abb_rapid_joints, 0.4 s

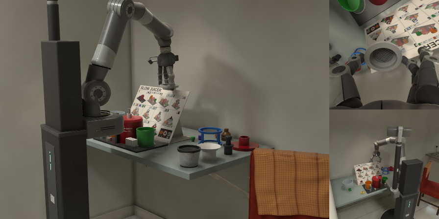R joints 15 15 40 100 -34 73 -60, 569 159 1043, 13 1 -99, 37 93 6, 95, tips 0 -63 176, 30 98 176, 0 56 178, -30 97 176. Torso joints 674. Base. Camera -757 -1759 1317, 55 82 -17, 83 -56 -1
MoveAbsJ [15.2,15.2,39.6,100.0,-33.9,72.7,-59.7], vmax, fine, tool0;
g_MoveTo 95.0;
Set_thumb [0.0,-62.7,175.7];
Set_index [30.3,98.0,175.5];
Set_middle [0.0,55.7,177.9];
Set_ring [-30.3,97.4,175.6];
Set_torso [674.3];
Set_base [0.0,0.0,0.0];

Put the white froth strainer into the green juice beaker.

MoveAbsJ [15.5,6.0,37.2,116.8,-28.5,62.3,-37.6], vmax, fine, tool0;
g_MoveTo 80.4;
Set_thumb [0.0,-52.8,175.6];
Set_index [30.3,97.9,175.6];
Set_middle [0.0,42.1,177.1];
Set_ring [-30.3,97.8,175.4];
